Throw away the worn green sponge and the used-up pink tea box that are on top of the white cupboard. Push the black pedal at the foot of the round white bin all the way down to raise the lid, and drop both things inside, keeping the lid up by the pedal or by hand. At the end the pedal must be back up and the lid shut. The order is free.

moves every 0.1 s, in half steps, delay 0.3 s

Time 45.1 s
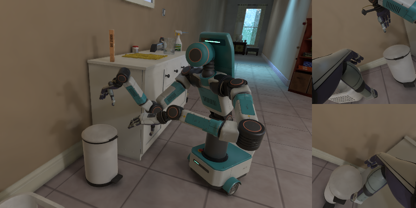C520 R429606550488599499420491560093t515490622i522604619m504605623r488605619l471601599e505621561 L489618483464590525592539491093t515510622i521397619m504395623r487394619l472398598e601590429

hold
hold
hold
hold
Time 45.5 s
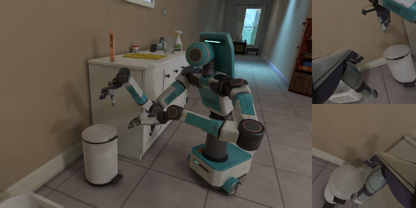C520 R429606550488599499420491560093t515490622i522604619m504605623r488605619l471601599e505621561 L489618483464590525592539491093t515510622i521397619m504395623r487394619l472398598e601590429

hold
hold
hold
hold
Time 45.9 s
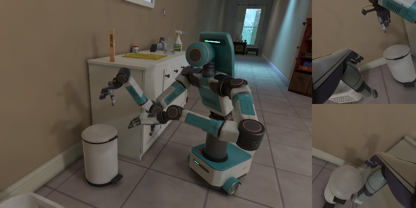C520 R429606550488599499420491560093t515490622i522604619m504605623r488605619l471601599e505621561 L489618483464590525592539491093t515510622i521397619m504395623r487394619l472398598e601590429

done
